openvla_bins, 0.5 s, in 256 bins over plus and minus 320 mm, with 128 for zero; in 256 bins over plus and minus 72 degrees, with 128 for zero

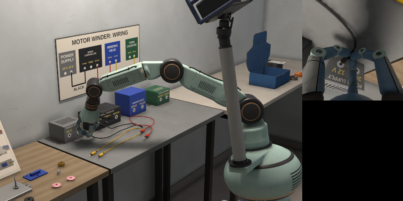R -298 163 2048, -20 87 45, -60 26 -76, 2, tips 0 -14 133, 1 3 132, -9 6 132. Base. Camera 1616, 0 -95 -31

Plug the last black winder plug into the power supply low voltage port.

126 128 129 127 127 126 0 128 128 128 128 128 128 128 128 128 128 128 128
